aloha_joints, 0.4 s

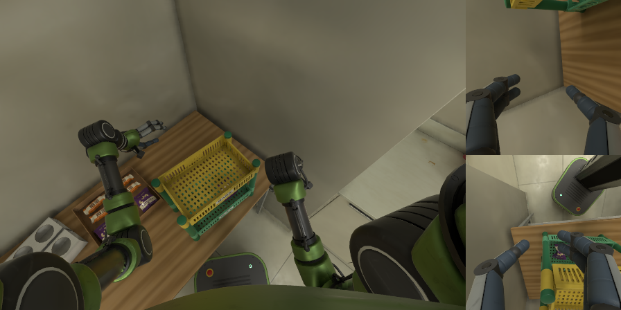R joints -12 -17 137 -35 -97 -130, 365 -224 318, 0 0 -100, -64 77 0, 44, tips 0 -31 146, 12 30 146, -12 30 147. L joints 15 14 98 18 -94 -73, 636 216 339, 53 -71 -47, -10 50 -86, 73, tips 0 45 146, 12 -45 147, -12 -45 147. Torso joints 831. Base. Camera 100 -9 1021, 50 -7 -86, -14 -99 0
[0.260, 0.237, 1.702, 0.307, -1.642, -1.266, 0.58, 0.000, 0.045, 0.146, 0.012, -0.045, 0.147, -0.012, -0.045, 0.147, -0.212, -0.290, 2.385, -0.615, -1.700, -2.261, 0.35, 0.000, -0.031, 0.146, 0.012, 0.030, 0.146, -0.012, 0.030, 0.147, 0.831, 0.000, 0.000, 0.000]

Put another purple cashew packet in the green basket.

[0.280, 0.219, 1.561, 0.364, -1.543, -0.507, 0.58, 0.000, 0.045, 0.146, 0.012, -0.045, 0.147, -0.012, -0.045, 0.147, -0.212, -0.290, 2.385, -0.615, -1.700, -2.261, 0.35, 0.000, -0.032, 0.146, 0.012, 0.031, 0.147, -0.012, 0.030, 0.147, 0.831, 0.000, 0.000, 0.000]
